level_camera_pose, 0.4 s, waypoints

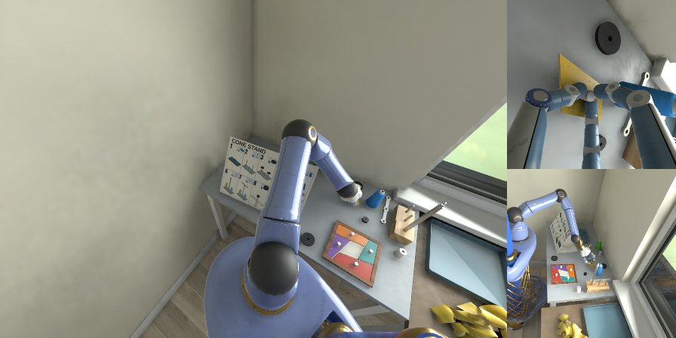R 481 767 500, 53 76 38, 81 -31 -50, 11, tips 0 -15 146, 10 6 145, -12 7 145. Base. Camera 823, 0 76 66, 100 0 0
R620692375553576538581469450011t500500500i500500500m500500500 B500500500

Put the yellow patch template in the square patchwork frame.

R620688372550576542584469455000t500502499i500499499m502497499
